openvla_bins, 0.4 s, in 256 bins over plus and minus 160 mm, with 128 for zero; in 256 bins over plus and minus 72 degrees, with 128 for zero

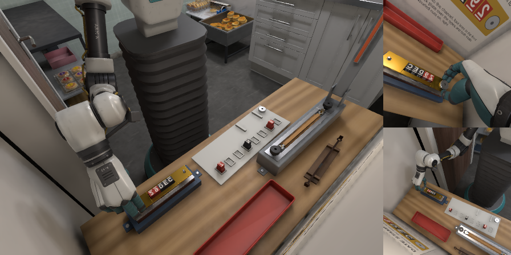R -137 180 497, 10 70 71, 54 56 -63, 24, tips 12 29 124, 25 68 125, 9 67 126, -10 43 56, -22 41 51. Base. Camera 551, -8 -68 -73

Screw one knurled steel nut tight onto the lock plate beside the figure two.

128 128 127 126 111 110 85 130 127 128 127 127 128 126 129 128 128 127 133 128 126 133 128 128 128
